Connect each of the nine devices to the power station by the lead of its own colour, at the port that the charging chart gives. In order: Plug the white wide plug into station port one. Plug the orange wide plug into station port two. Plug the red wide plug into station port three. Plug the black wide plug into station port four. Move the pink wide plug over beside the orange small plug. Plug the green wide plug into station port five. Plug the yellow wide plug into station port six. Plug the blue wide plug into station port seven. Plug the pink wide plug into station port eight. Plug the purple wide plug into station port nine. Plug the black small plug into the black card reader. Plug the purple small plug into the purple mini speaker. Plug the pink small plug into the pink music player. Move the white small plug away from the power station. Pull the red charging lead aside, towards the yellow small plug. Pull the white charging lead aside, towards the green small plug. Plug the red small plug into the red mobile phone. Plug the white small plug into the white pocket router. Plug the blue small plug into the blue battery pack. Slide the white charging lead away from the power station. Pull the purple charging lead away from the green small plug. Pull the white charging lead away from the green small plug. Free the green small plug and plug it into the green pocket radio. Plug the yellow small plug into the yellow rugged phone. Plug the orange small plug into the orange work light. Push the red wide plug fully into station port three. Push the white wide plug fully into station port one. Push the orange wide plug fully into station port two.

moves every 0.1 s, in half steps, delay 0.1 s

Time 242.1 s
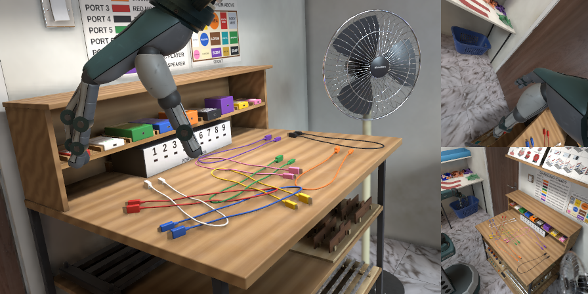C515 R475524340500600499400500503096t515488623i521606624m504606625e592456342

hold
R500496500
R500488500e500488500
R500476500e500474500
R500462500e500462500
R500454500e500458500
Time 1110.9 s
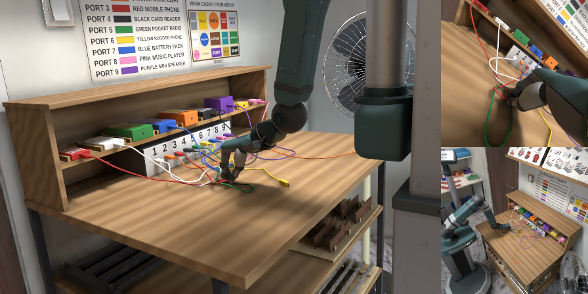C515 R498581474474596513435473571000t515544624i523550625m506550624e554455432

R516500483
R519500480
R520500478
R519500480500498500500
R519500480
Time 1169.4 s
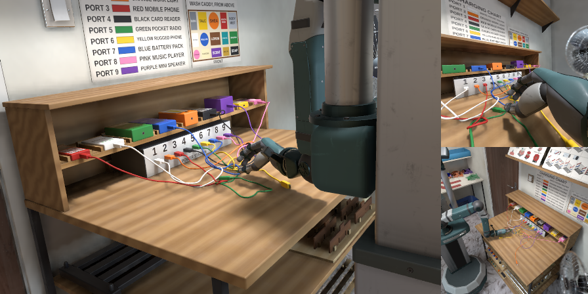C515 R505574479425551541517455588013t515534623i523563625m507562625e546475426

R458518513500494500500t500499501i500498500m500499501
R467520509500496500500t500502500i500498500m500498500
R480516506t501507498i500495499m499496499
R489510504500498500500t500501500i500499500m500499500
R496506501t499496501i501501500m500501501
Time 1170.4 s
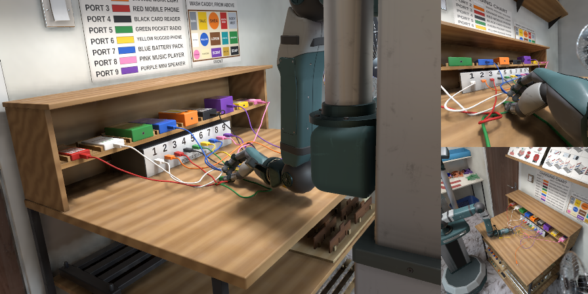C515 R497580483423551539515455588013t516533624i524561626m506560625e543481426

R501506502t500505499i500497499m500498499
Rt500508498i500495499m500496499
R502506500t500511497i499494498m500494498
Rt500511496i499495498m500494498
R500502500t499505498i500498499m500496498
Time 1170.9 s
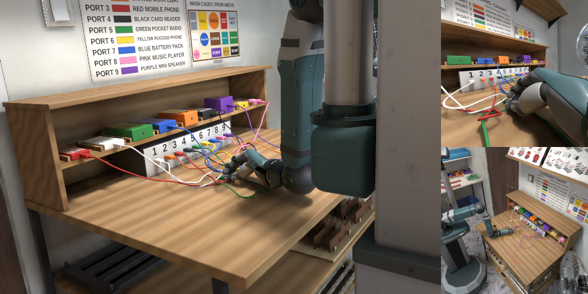C515 R497581483423551539515455588002t517540623i523556624m507558625e543482426

Rt499504499m499496499
hold
hold
Rt499507498i499498500m500494498
Rt499509497m500493497
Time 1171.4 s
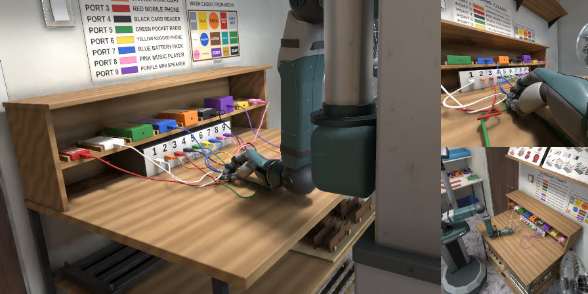C515 R497581483423551539515455588001t518541623i523555624m506559625e543482426

R502500500500500500500t499511496i499496499m500492497
Rt499512495i499496498m499491496
R506498499
R511494498500502500500
R517492498
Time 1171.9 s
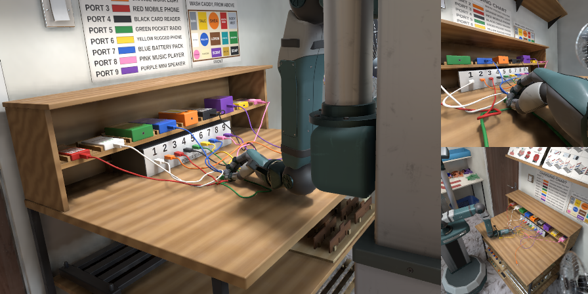C515 R498581483424551540515455588000t518543622i522553623m505558625e543482426

R519488496500502500500i500496499m500491496
R519486496500502500500
R517478498500502500500
R513470499500502500500
R509470498
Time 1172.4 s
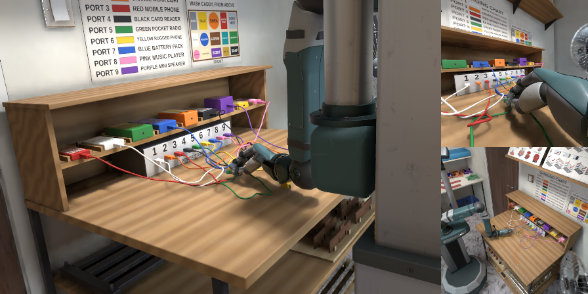C515 R503576482425551541517455588000t518542622i523553624m506558625e546477426

R507476497
hold
R502496500
hold
hold
R491484496500498500500
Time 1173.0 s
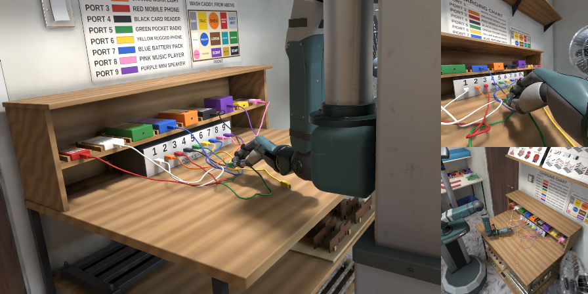C515 R504573482425551542517455587000t518542622i523553624m506558625e546474426

R479466493500496502500
R464444494495494503500
R454430495490494508500
R448428504477496517500
R441434513464500524500
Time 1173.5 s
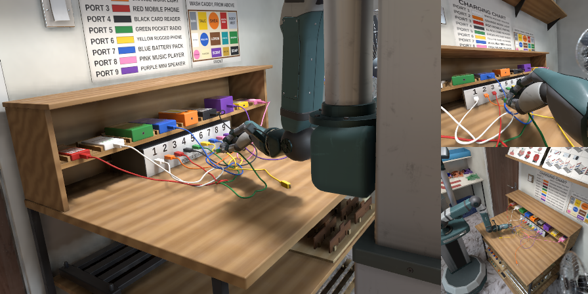C515 R494559481420549534517463591000t518542622i523553624m506558625e545461419

R438444518454504530500
R436454520449506533500
R435466522449510533500
R435474522448512531500
R434482519448514529500
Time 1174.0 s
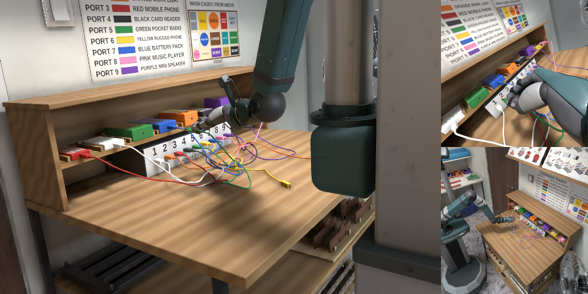C515 R477548486409536521527512595000t518542622i523553624m506558625e544451412

R434488519449516527500
R434498519449518527500
R434510519449520523500
R440518521459516517500
R449522523473512512500
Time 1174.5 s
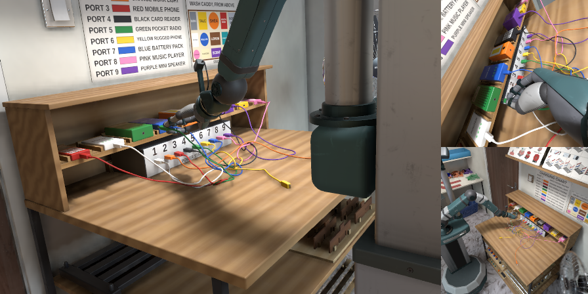C515 R459548491406525522533557575000t518542622i523553624m506558625e538456411

R464518520486506507500
R478512515
R489504510
hold
hold
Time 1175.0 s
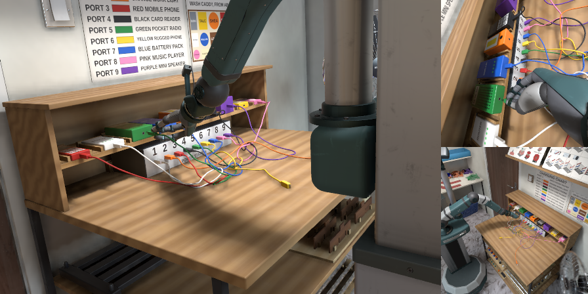C515 R453551494406524524533563570000t518542622i523553624m506558625e535462412

hold
R502500500
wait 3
R495498503493504503500
R490498508489506504500
R492498506491506502500
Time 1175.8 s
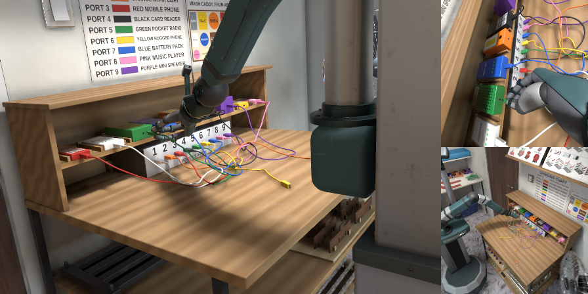C515 R452551495406523525534566567000t518542622i523553624m506558625e535462412

R497500503
hold
hold
R498500501500500500500
R495502503
R495504503
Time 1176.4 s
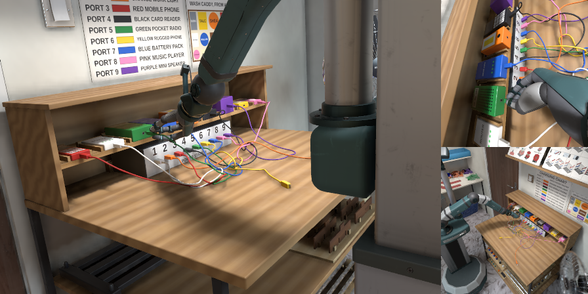C515 R451551496406523525534567566000t518542622i523553624m506558625e535463412

R495506503
R495502503
R495500505
hold
hold
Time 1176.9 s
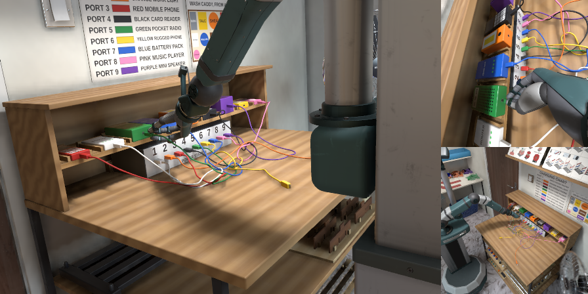C515 R450552497406523525534567566000t518543622i523553624m506558625e534465413

hold
R500498500
hold
R500498498
hold
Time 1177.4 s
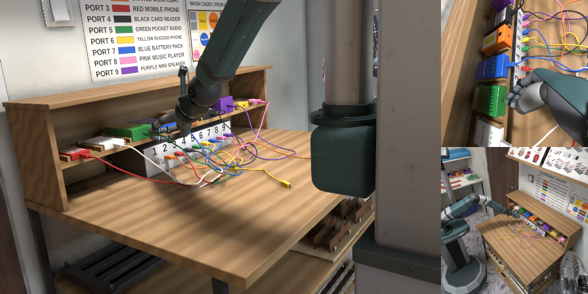C515 R450551497406523525534567566000t518543622i523553624m506558625e534464413

R498500501
R495500505
hold
hold
hold
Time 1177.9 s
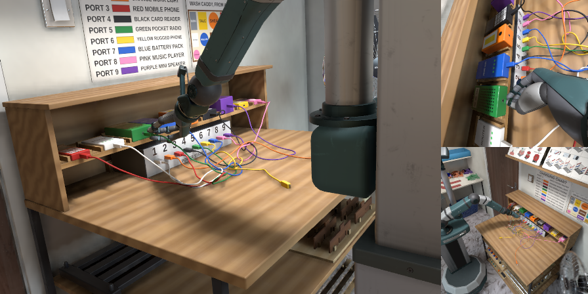C515 R449551497406524525534567565000t518543622i523553624m506558625e534465413

R497498505t500516493i499494498m500489495
R494496509t500517493m500488495
R491496510t500517492
R489498512t500518492i498494497
R487500511i498493497
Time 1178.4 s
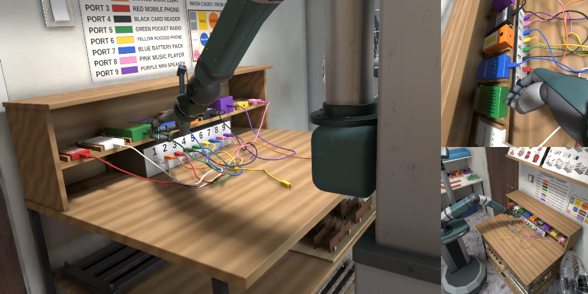C515 R449551499406524525535567565000t518543622i523552624m506558625e534466413

R485500511
hold
hold
R495498503
R498498500t499516494i499495498m500490496
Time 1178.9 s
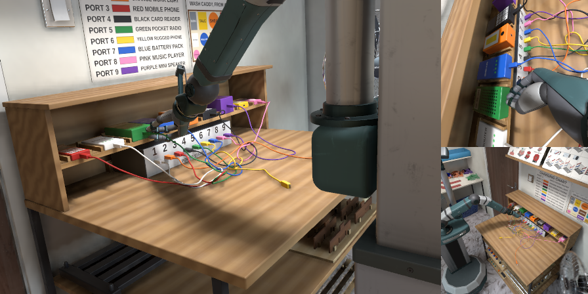C515 R448551499406524525535567565000t518543622i523552624m506558625e534467414

Rt499515494
Rt499514494
Ri499495498
Rt499513494m499490496
R498500501t499515493m499489495
R500500500t499517493i499494498
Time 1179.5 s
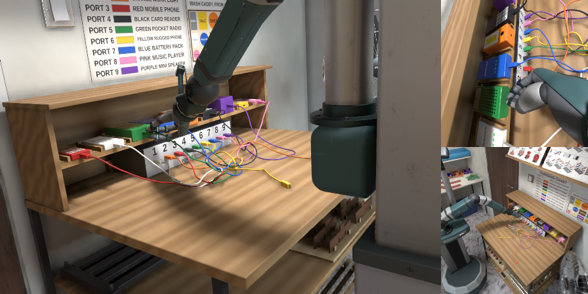C515 R448551499406524525534567565000t518543623i523553624m506557625e534466413

R503500497t499517492i499493497m500489495
hold
Rt499517492m500488494
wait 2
R497498503
R493498504t499513494i499495498m500491496
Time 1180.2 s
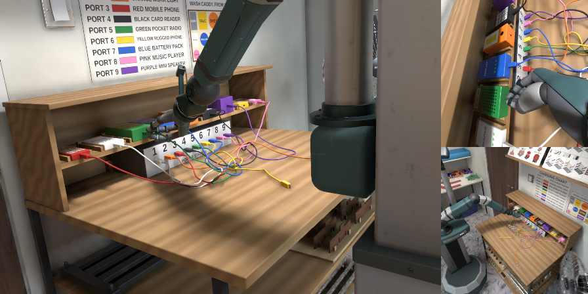C515 R449551498406523525534567566000t519543623i523552624m506558625e534466413

R495498503t500505498i500498499m500497499
R500498500t500499500i500501500m500501500
Rt500497500i500504500m500504500
Rt499494500i500505500m500505500
Rt498489501i501508501m500507500
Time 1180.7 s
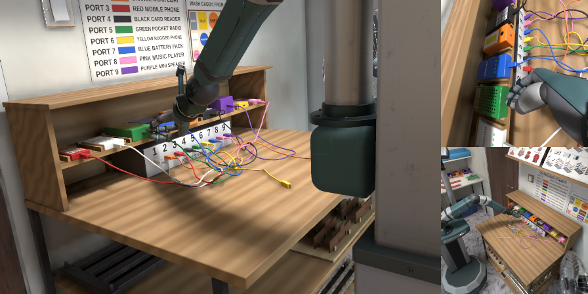C515 R448551499406524525534567565001t519541623i524554624m506560625e534466413

Rt497490501i500508501
Rt497493501i500506501m500502500
Rt498497501m500499500
R507500496
R518498494
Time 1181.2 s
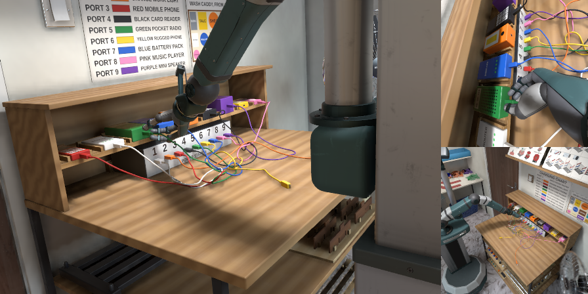C515 R448551499406523525534567566019t516530624i524563625m506565625e534466413

R529492490500502500500
R538486488500504500500
R545478490500504500500
R547470492500504500500
R538470495500504500500
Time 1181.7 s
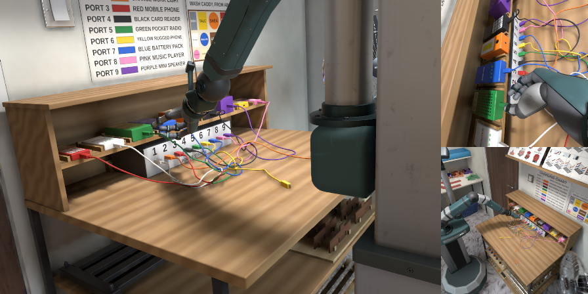C515 R458548496407523528536567565019t516529624i524564625m506564625e538457412

R528476496
R515486499
R504496499500500500500
hold
hold
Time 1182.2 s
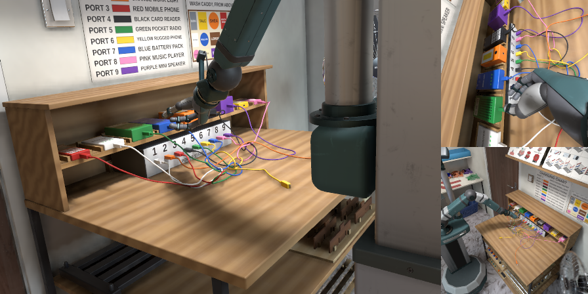C515 R462544496407523529537567564019t516529624i524564625m506564625e541453411

hold
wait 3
R537494472500502500500t500494500i500506500m500505500
R575488444500504500500
R593482429500504500500
R585484434500504500500
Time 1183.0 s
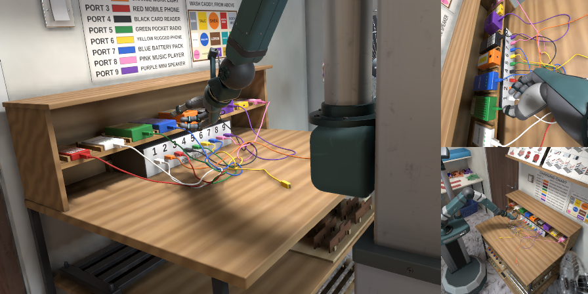C515 R475541487408523531538567564030t515524624i524569625m506569625e546444406

R553492459
R519498482
R501502496
hold
hold
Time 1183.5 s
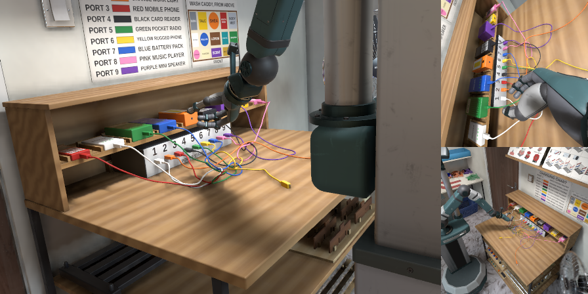C515 R481541481408523532539567563031t515524624i524569625m506569625e549439404

hold
B496500500
B486500500
B471500500
B457500499
B446500499
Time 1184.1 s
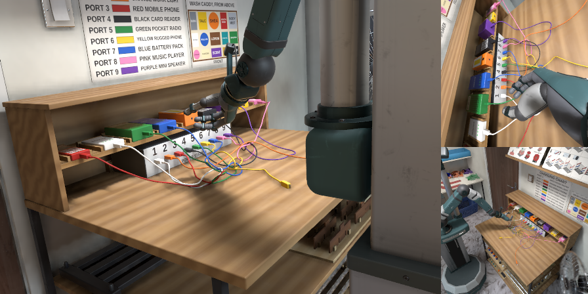C515 R477541475408523532539567563031t515524624i524569625m506569625e543439395

B441500499
B440500499
B444500499
B453500499
B465500499
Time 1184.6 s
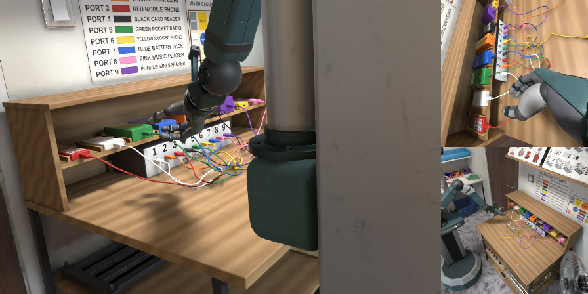C515 R460541454408523533539567563031t515524624i524569625m506569625e528439376

B480500500
hold
hold
hold
hold
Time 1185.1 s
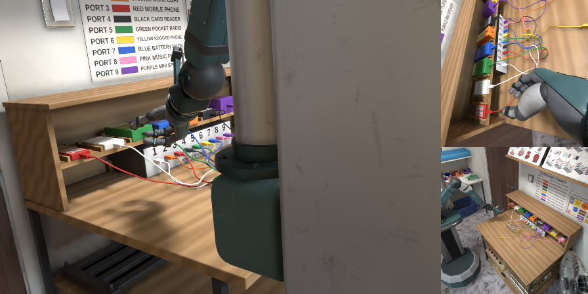C515 R455541447408523533540567563031t515524624i524569625m506569625e522439369

hold
hold
hold
hold
R518506504505500497500
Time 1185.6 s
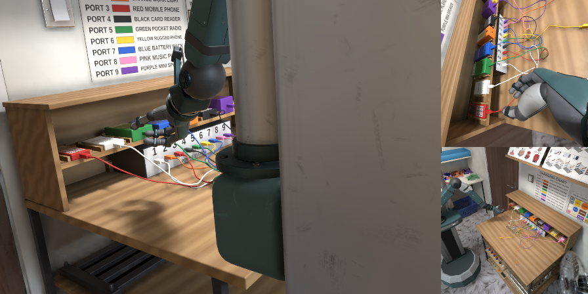C515 R455541447408523533540567563031t515524624i524569625m506569625e522439369

R539514507510498494500
R565522513517498490500
R583526515522500487500
R591530515522500485500
R593532514523500483500
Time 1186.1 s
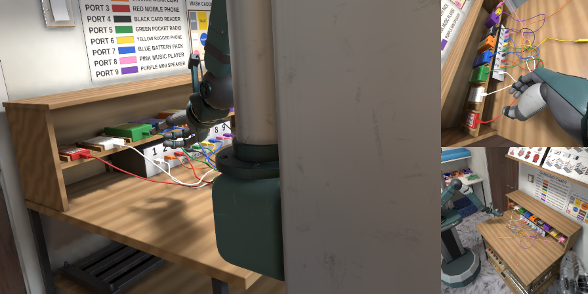C515 R467545449410526535543557570031t515524624i524569625m506569625e525440372

R593534514523500481500
R594532512523502479500
R594532510523502479500
R595532508523504479500
R595534506522504476500
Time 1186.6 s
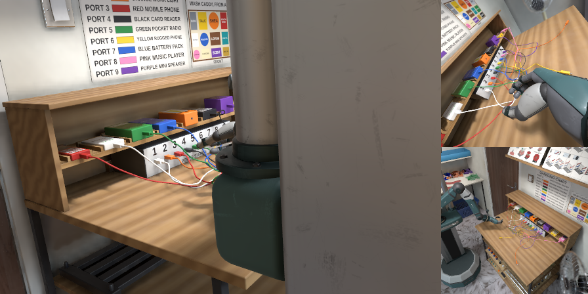C515 R491553452415534541552533579031t515524624i524569625m506569625e532445381

R595532506520504476500
R594532503520506476500
R594532501520506474500
R595534500519506472500
R593534497519508472500
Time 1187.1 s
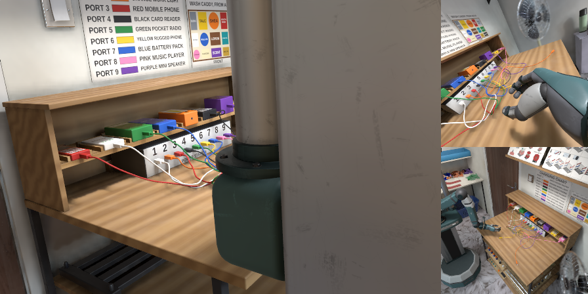C515 R518563454427544553559502580031t515524624i524569625m506569625e544456392

R592532495517508471500
R590532494515508473500
R573526495512508476500
R552520496510506484500
R529510499504504491500
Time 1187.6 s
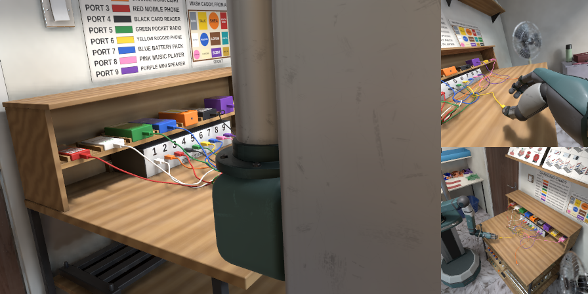C515 R539571453443552563562477575031t515524624i524569625m506569625e554466398

hold
hold
hold
hold
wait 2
R491506510499498498500t500503499m500499499
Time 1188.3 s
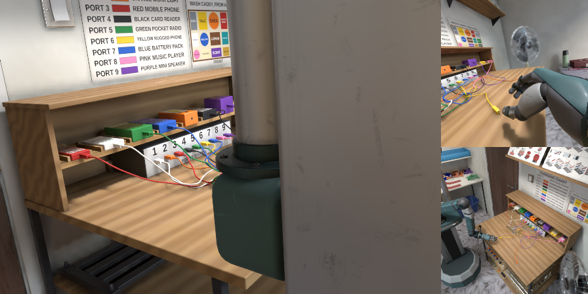C515 R542572453445553565562474574031t515524624i524569625m506569625e555466398

R481512520495494495500t500507499i500498500m500497499
R468518533490492489500t500502500i499500500m500499500
R462522540488490489500t500505500i500498500m500498500
R465524537492490492500t500498501i500501501m500501501
R473524529495494495500i500499500
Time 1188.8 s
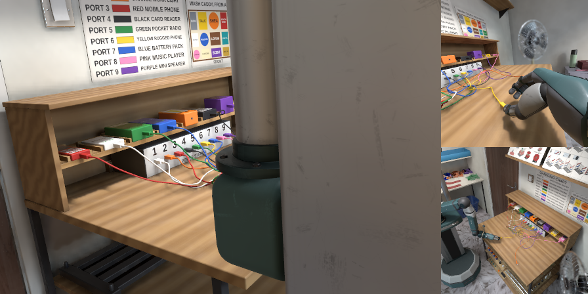C515 R534577460445561557555476580024t516529624i524568625m506567625e551467399

R483520519497496497500m500501500
R489514510i500499500
hold
Rt498498500
Rt498504500i500495500m500496500
hold
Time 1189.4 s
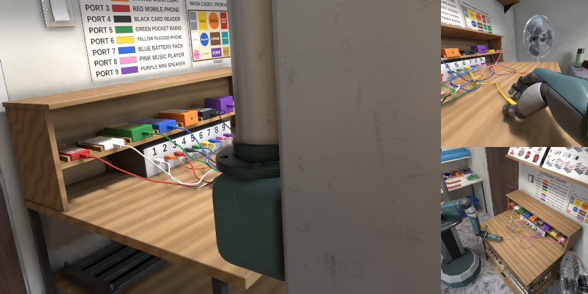C515 R531580463444562555553476581025t517528624i524568626m506568625e549469399

Ri500494500m500496500
Rt498504500i500494500m500496500
Rt498503500i500495500m500496500
Rt498504500i500494500m500496500
Rt498504500i500494500m500495500
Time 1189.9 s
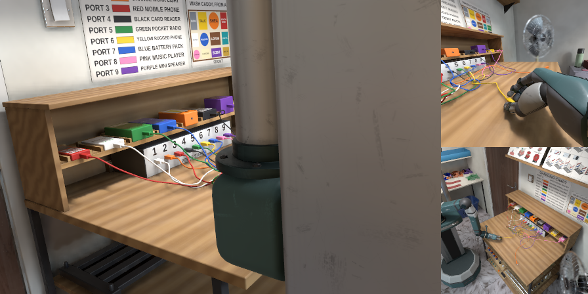C515 R531581463444562555553476581012t517534624i524559626m506562625e549469399

Rt499504500i500494500m500495500
R500502500t499504500i500494500m500494500
Rt500505500m500494500
Rt500502499i500498499m500498499
Rt500506497i499497498m499496497
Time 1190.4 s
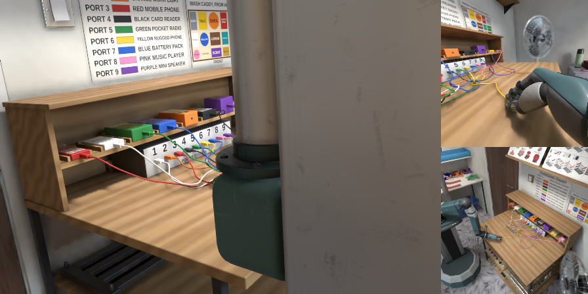C515 R532580463444562555553476581002t515538625i524552626m507559627e549469399

Rt501510496i499496498m499494496
Rt501511496m499493497
hold
Ri498496498m499492497
hold
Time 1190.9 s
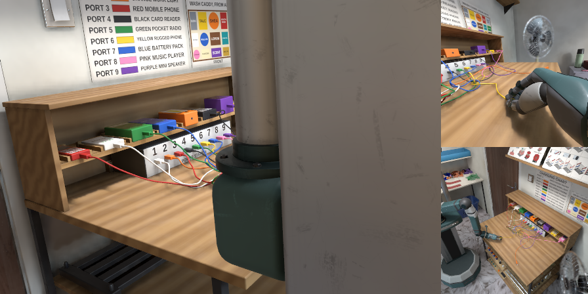C515 R531580463444562555553476581000t515540623i524550625m506559626e549470399

hold
R505502497495500497500
R513500497487500493500i499495498
R525498498481500485500t501510496m500492496
R535498500476498480500
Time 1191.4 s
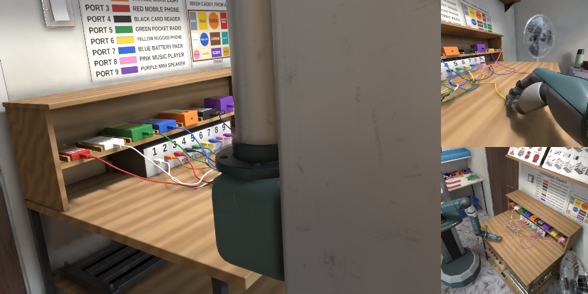C515 R532580463446565553553477582000t515540623i523550625m506559626e550467399

R537498507473494473500t501510497i499496499
R542500514472492471500
R543502520472490471500
R544504525474486469500
R543506528476484470500
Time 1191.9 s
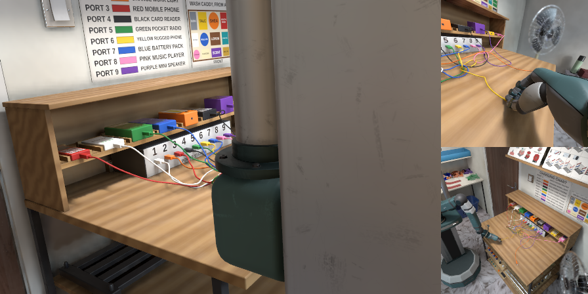C515 R541579465460585534544485589000t515540624i524549625m506559625e555457394

R542508530476482470500
R540510532478480472500
R536512529482480473500
R534512531486478474500
R532512530487476476500
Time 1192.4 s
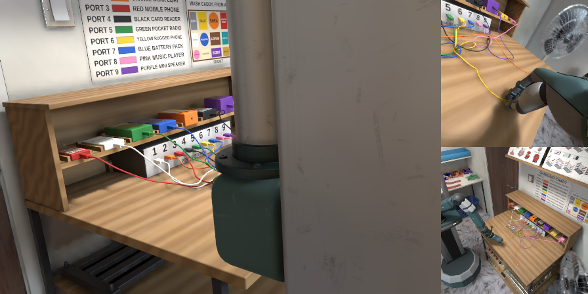C515 R551579472479597513525493596000t516539624i524550625m506559625e559454393

R528514531489476477500t499506498i499497499m500498500
R526514529491476477500
R521516523492480482500
R516516518494486488500
R510516511497492493500
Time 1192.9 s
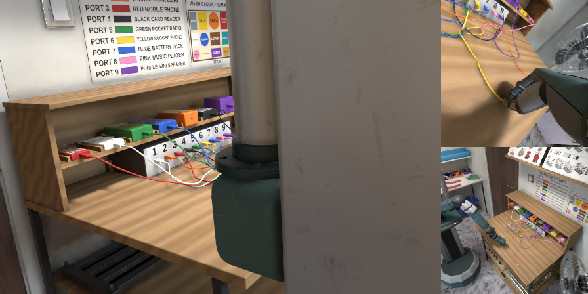C515 R557579478498600501504500600000t517538624i524551626m506554624e561458395

hold
hold
R504506501
R504498501
R504496501
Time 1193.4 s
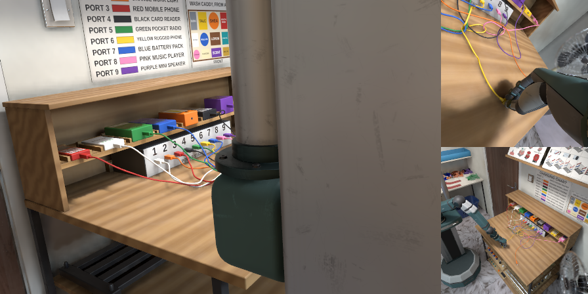C515 R558579479500600500501500600000t517538624i524551626m506554624e561458395

hold
hold
hold
R508482502t500502500i499498499
R516464504500502500500t500499500i500504500m500501500
